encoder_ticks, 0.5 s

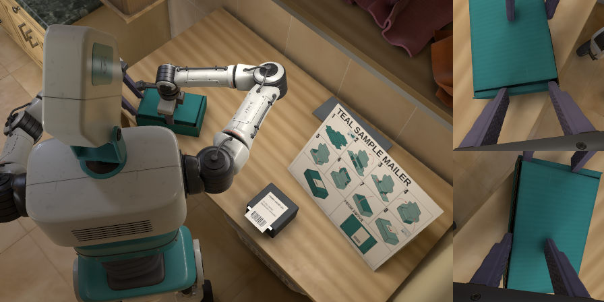R joints 88 41 -103 112 72 -74 5, 452 -156 85, 19 0 -98, 92 -34 18, 51. L joints 61 6 -57 61 74 -87 -66, 516 -40 75, -14 -41 -90, -94 34 0, 62. Torso joints 398. Base. Camera -463 -167 1430, 48 -10 -87, -16 -99 2
3047,2511,873,3322,2869,1208,2104,51,2738,2118,1396,2738,2885,1057,1303,62,398,0,0,2048

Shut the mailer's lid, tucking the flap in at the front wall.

3036,2458,904,3151,3047,1157,1943,48,2742,2117,1395,2740,2883,1052,1307,62,398,0,0,2048
